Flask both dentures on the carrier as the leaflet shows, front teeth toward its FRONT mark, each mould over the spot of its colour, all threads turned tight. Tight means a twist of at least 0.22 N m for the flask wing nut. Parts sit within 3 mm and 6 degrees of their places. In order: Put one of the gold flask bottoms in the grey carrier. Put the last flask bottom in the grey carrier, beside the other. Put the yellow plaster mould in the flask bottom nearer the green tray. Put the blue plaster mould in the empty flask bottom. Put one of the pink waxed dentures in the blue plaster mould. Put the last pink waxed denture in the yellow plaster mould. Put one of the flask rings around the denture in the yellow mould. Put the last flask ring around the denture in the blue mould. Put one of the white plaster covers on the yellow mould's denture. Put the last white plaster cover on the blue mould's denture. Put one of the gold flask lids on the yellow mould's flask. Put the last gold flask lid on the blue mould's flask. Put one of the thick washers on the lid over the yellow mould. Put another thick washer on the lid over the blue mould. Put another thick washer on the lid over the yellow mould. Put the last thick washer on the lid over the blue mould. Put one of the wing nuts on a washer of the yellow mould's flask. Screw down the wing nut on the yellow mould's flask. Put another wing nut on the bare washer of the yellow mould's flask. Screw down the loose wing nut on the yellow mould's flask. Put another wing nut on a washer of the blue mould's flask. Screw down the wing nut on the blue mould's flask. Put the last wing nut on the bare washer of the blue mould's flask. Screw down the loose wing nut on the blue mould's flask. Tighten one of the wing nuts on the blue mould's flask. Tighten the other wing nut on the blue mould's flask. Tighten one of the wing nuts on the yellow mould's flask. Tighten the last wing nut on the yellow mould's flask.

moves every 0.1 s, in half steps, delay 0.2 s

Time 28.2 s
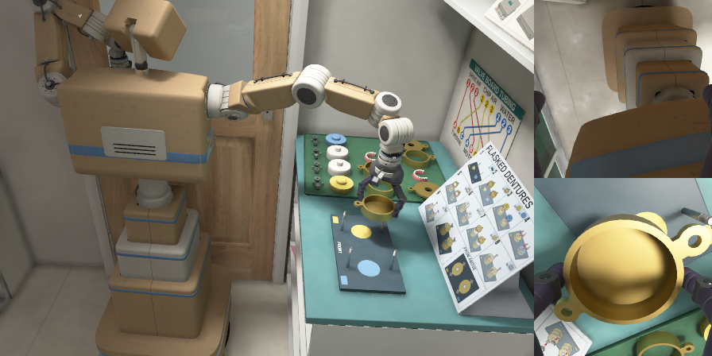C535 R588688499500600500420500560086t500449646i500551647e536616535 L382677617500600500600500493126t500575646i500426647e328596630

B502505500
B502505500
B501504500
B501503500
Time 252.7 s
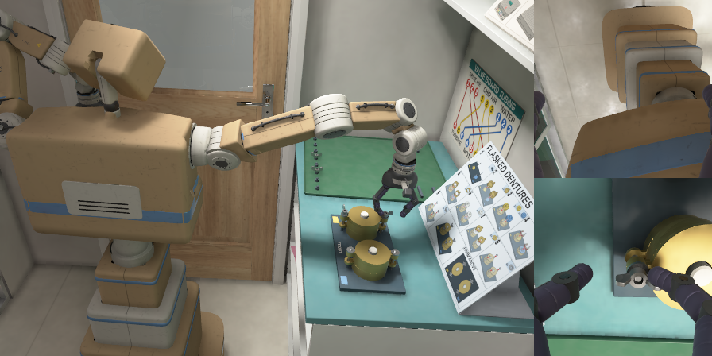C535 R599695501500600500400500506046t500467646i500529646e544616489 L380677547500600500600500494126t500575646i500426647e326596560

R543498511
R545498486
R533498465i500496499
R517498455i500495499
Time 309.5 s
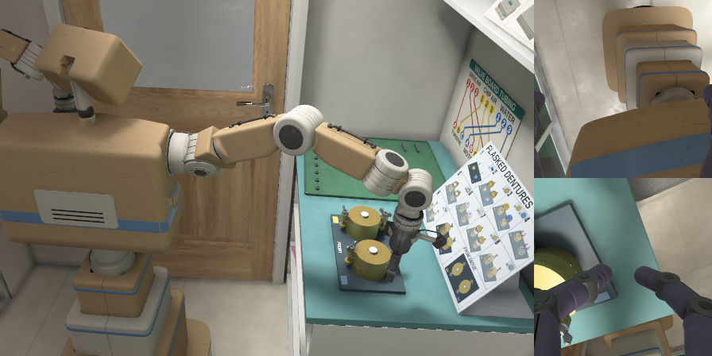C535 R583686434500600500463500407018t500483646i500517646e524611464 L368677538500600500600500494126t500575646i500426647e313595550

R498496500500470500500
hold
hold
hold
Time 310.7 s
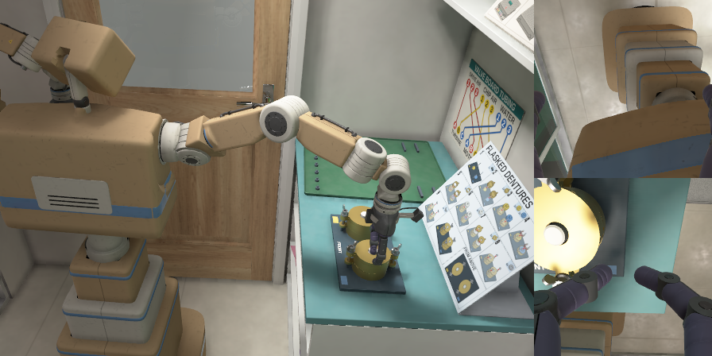C535 R574686450500600500498500400018t500483646i500517646e516612477 L358677554500600500600500494126t500575646i500426647e305596564

B529518500
B517511500
hold
hold
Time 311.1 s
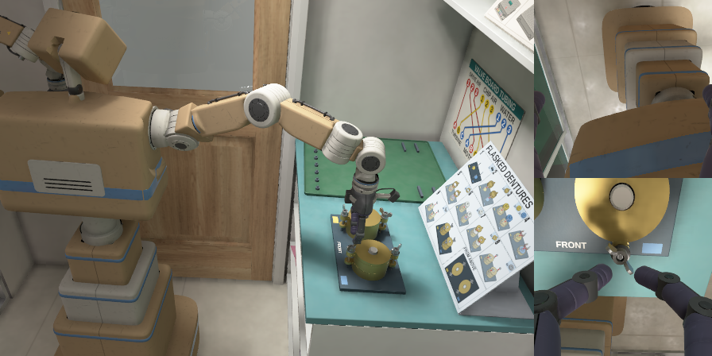C535 R566686466500600500498500400018t500483646i500517646e508613493 L350677569500600500600500494126t500575646i500426647e297595580

hold
hold
hold
hold
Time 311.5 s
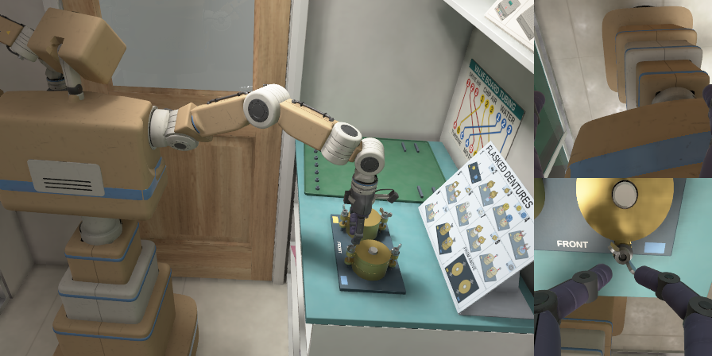C535 R566686466500600500498500400018t500483646i500517646e507613495 L350677569500600500600500494126t500575646i500426647e296595582

hold
hold
R499516496
R499534496
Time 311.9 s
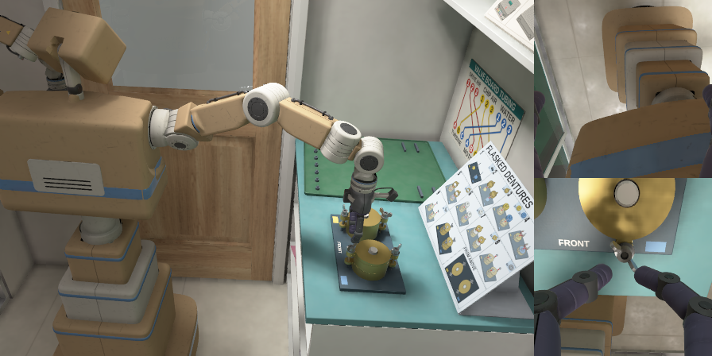C535 R565686466500600500498500400018t500483646i500517646e507612495 L350677570500600500600500494126t500575646i500426647e295595582

R499540498
R499536498500504500500
R497520497498526500500
R496504499498552500500
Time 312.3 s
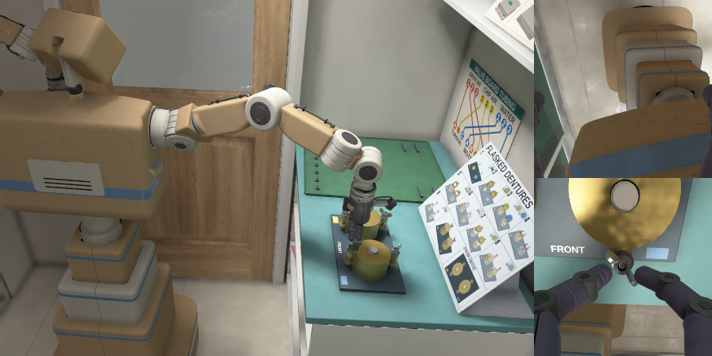C535 R566693465500600500497500400018t500483646i500517646e508615495 L350677570500600500600500494126t500575646i500426647e295595582

R496496499500576500500
R498496500500594500500
R499498498500604500500t500500499
R499498498500608500500i500499500
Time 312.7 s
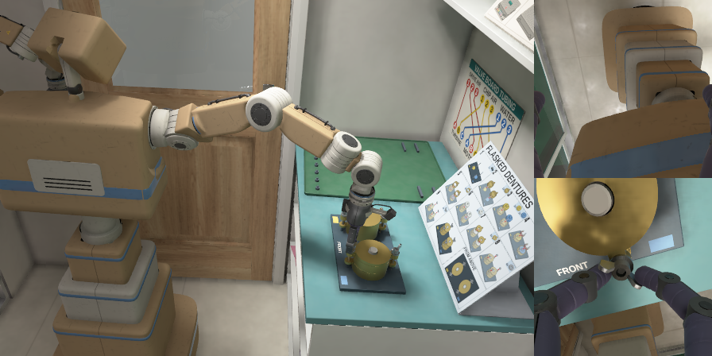C535 R565695465500600500457500410019t500482647i500518646e508615495 L350677570500600500600500494126t500575646i500426647e295595582

R499498498500608500500t500501499
R500496498498608500500
R499496496498610500500t500503499i500496499
R499496496500608500500t500507498i500490497
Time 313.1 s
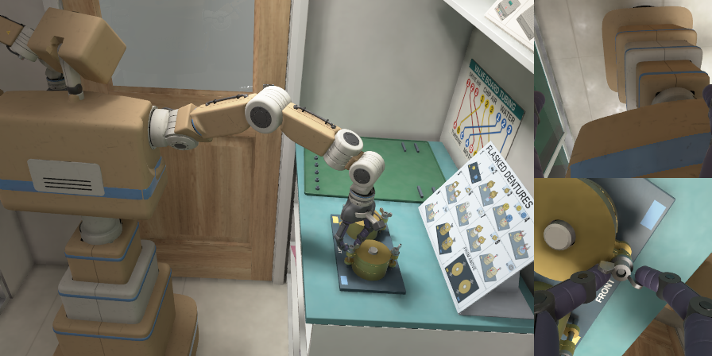C535 R565695466500600500406500465020t500482646i500518646e508615494 L350677570500600500600500494126t500575646i500426647e295595582

R499496496500606500500t500510497i500485495
R499496496500608500500i500486495e512524501
R497496495498610500500t500508497i500488496
R497496495498610500500t500506498i500490497
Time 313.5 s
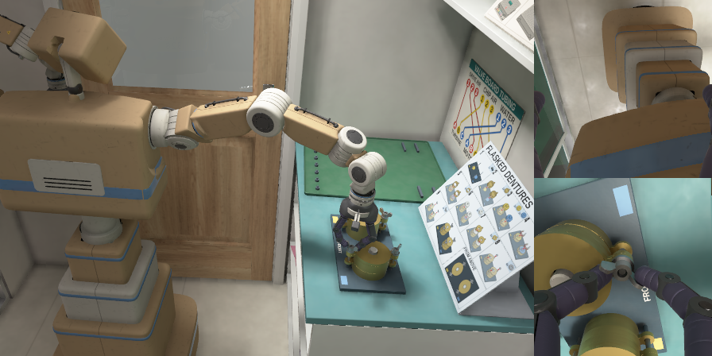C535 R566695466500600501409500541017t500483646i500517646e508617493 L350677570500600500600500494126t500575646i500426647e295595582

R497496495500608502500t500504499i500493498
R495496495500606500500t500503499i500494498
R495496497500598500500t500502499i500495499
R495496497500582500500i500495499
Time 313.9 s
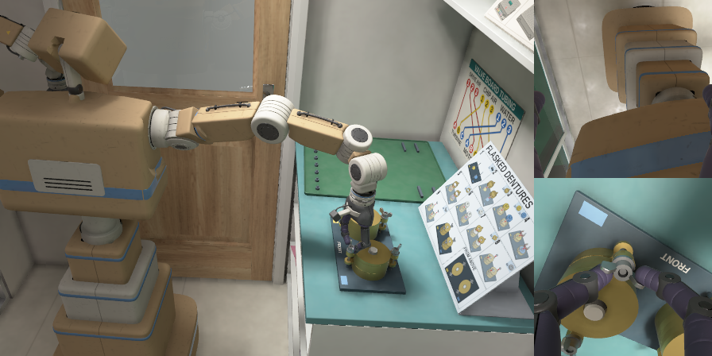C535 R566695466500600501464499593018t500483646i500518647e511621494 L350677570500600500600500494126t500575646i500426647e295596582

R495496497500566502500t500501499i500496499
R495496497500550502500
R495496497498532500500
R495496497t500504499i500493498
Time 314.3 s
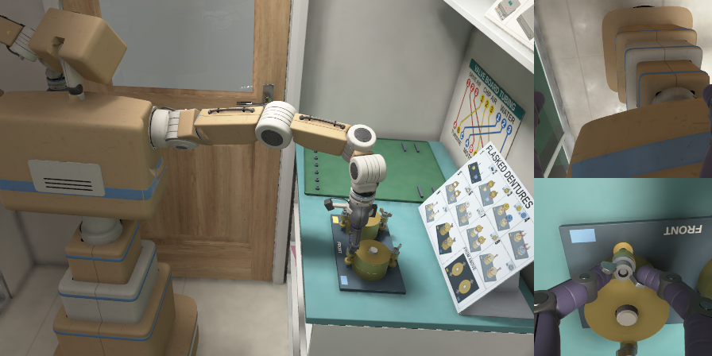C535 R566695466500600501517499598020t500483646i500519647e513626495 L350677570500600500600500494126t500575646i500426647e295596582

Rt500507498i500488496
Rt500510496i500483494
R495496497500506502500
R495496497500498500500t500509497i500485495
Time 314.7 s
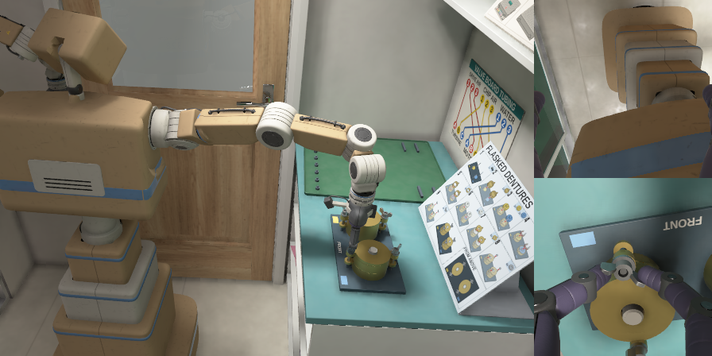C535 R566695466500600500523500597021t500482646i500520647e513627496 L350677570500600500600500494126t500575646i500426647e295596582

R495496497500488500500
R495496497500484500500i500484495
R496492499500486500500i500485495
R496468499498492500500t500506498i500487496
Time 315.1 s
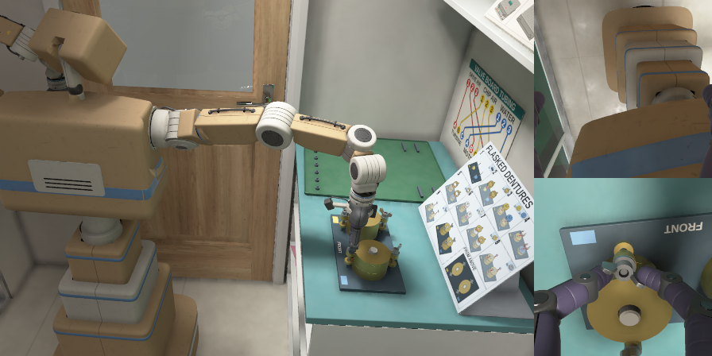C535 R566695465500600501515499599019t500484646i500519647e513626495 L350677570500600500600500494126t500575646i500426647e295596582

R499444506498496500500t500504498i500491497
R509444537500492500500t500503499i500494498
R523466574500486500500t500495501i500504501
R532488595500482500500t500495502i500507502
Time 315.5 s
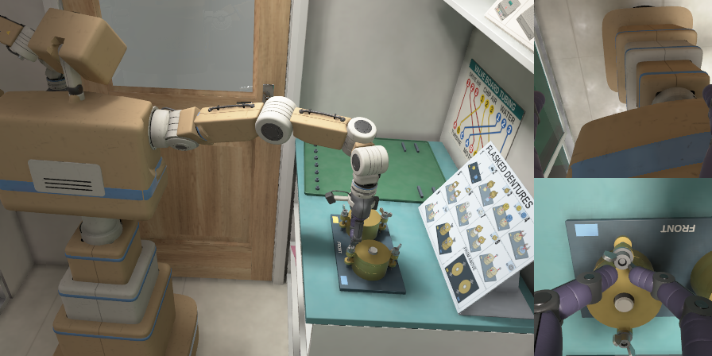C535 R566688467500600500509500600006t500488644i500511645e513623497 L350677570500600500600500494126t500575646i500426647e295596582

R532498595502482499500i500506502
R525500581502484499500
R516498558502484500500
R508498533502466500500
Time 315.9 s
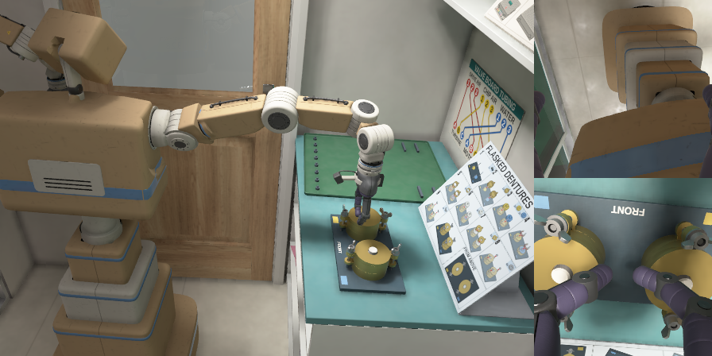C535 R573686486500600499496501600016t500483646i500516646e516621507 L350677570500600500600500494126t500575646i500426647e295596582

R501498511502442499500
R498498500502418499500
R497498497502400500500
R499496498502392500500
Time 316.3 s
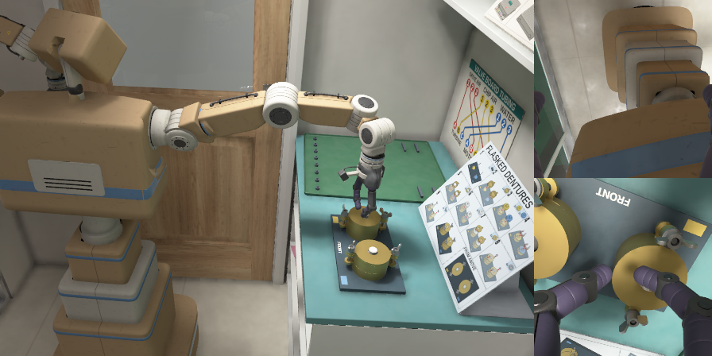C535 R575686492500600500457500591017t500483646i500517647e515619510 L350677570500600500600500494126t500575646i500426647e295596582

R498496500500390498500
R498496500500388498500
R497496497500394498500
R497496497502416500500
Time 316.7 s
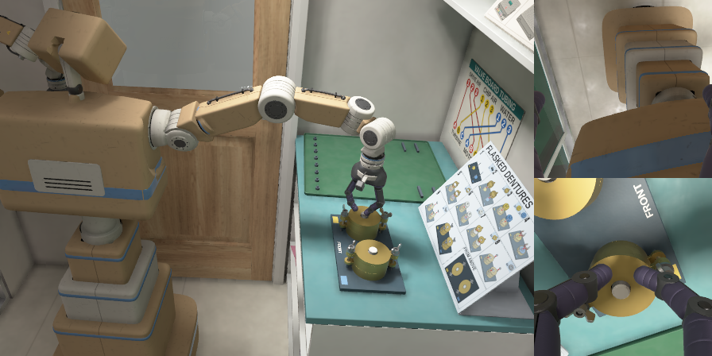C535 R575686492499600500409500542017t500483646i500517647e513615509 L350677570500600500600500494126t500575646i500426647e295596582

R496496499502438500500
R498498500500464498500
R499496498500488498500
R499496498
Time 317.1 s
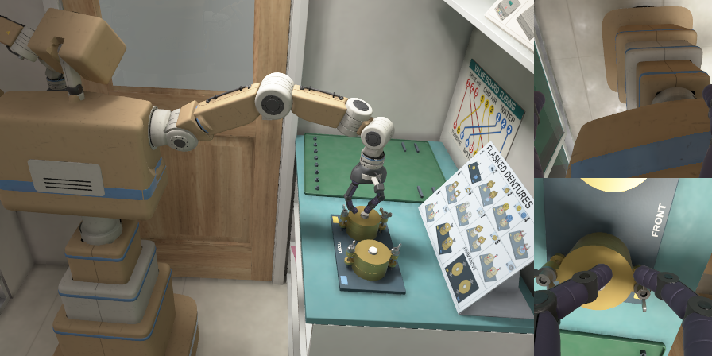C535 R575686492499600500401499485017t500483646i500517647e511612508 L350677570500600500600500494126t500575646i500426647e295596582

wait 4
R498496500
hold
hold
hold
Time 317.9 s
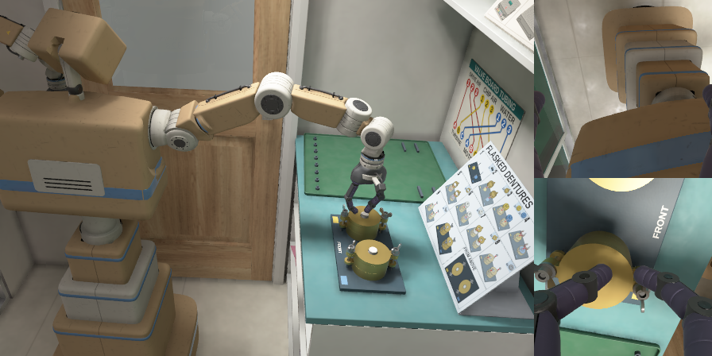C535 R575686492500600500401500485017t500483646i500517647e511612508 L350677570500600500600500494126t500575646i500426647e295596582

B502496500
B508485500
B515472499
B521462499
B522459499
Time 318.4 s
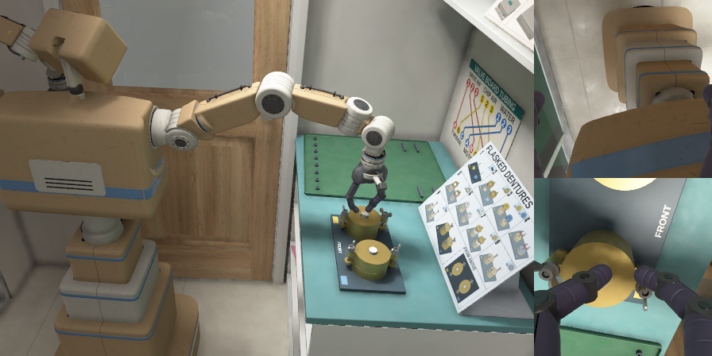C535 R577685493500600500401500485017t500483646i500517647e514612510 L351677570500600500600500494126t500575646i500426647e298596583

B519463499
B512476500
hold
hold
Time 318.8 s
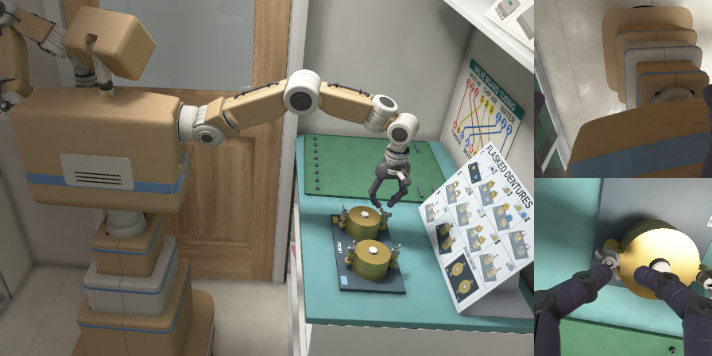C535 R595687500499600500401499485017t500483646i500517647e530613516 L370677579499600500600501494126t500575646i500426647e315596590

hold
hold
R505506503
hold
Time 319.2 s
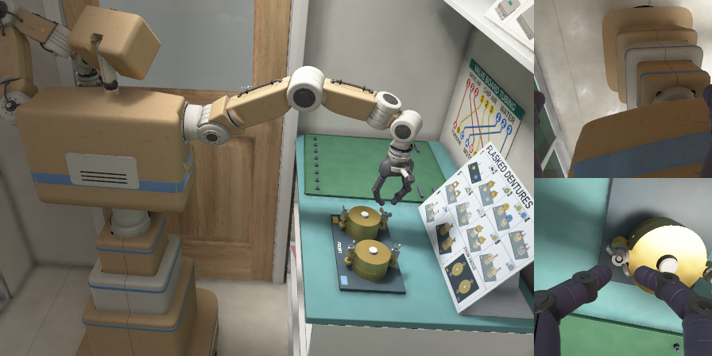C535 R595685500500600500401500485017t500483646i500517647e532611517 L370677579500600500600500494126t500575646i500426647e316596591

hold
hold
hold
hold
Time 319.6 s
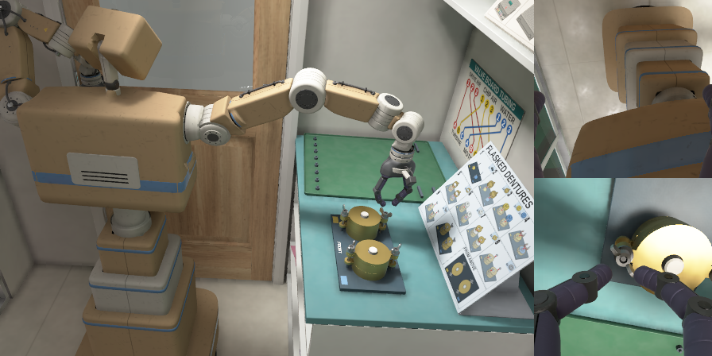C535 R596686501500600500401500485017t500483646i500517647e532612518 L371677579500600500600500494126t500575646i500426647e316596591

R500516502
R499534504
R497542503
R496538501500504500500
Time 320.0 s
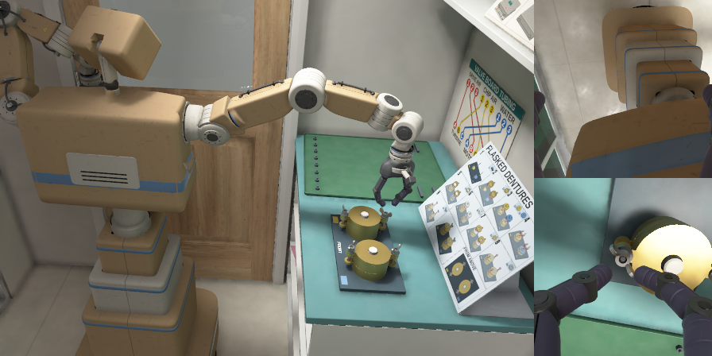C535 R596688501500600500401500485017t500483646i500517647e533613517 L371677579500600500600500494126t500575646i500426647e316596591

R496520499500526498500
R496504499500554498500
R499496498500582500500
R499496498500598500500
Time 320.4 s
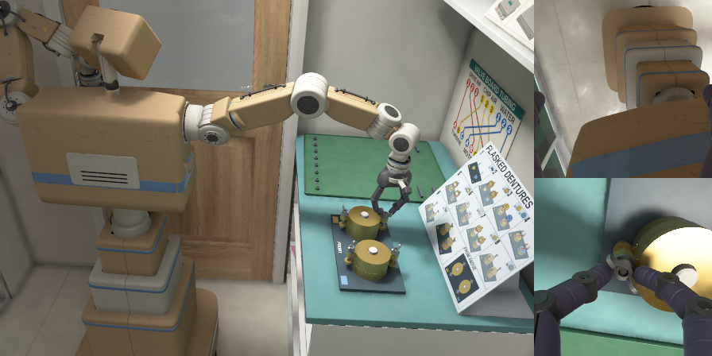C535 R596695502500600500400500492017t500483646i500517647e534615516 L371677579500600500600500494126t500575646i500426647e316596591

R498498500500608500500
R498498500500610500500
R498498500500598500500
R498498500500584502500
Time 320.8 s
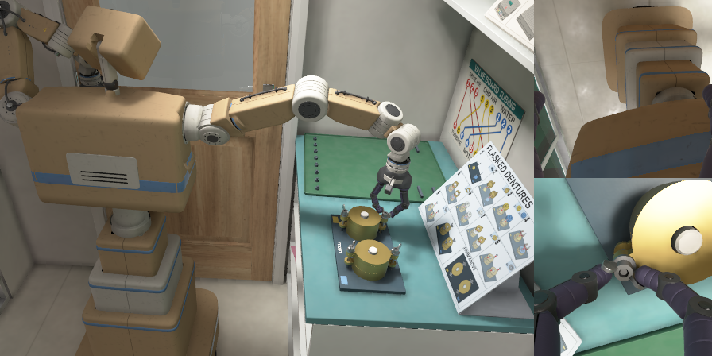C535 R596695502500600500423500564018t500482646i500518647e535618516 L371677579500600500600500494126t500575646i500426647e316596591

R498498500500568502500i500499500
R498498500500552500500
R498498500500530500500i500498499
hold
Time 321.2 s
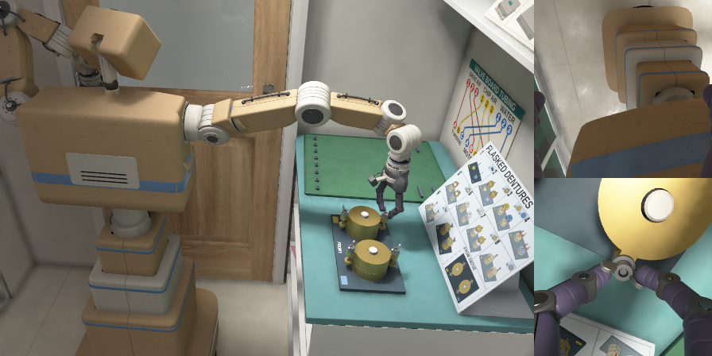C535 R596695502500600500465500594019t500482646i500518647e537622517 L371677579500600500600500494126t500575646i500426647e316596591

R498498500500502500500t500501499
hold
hold
R499496498500516500500
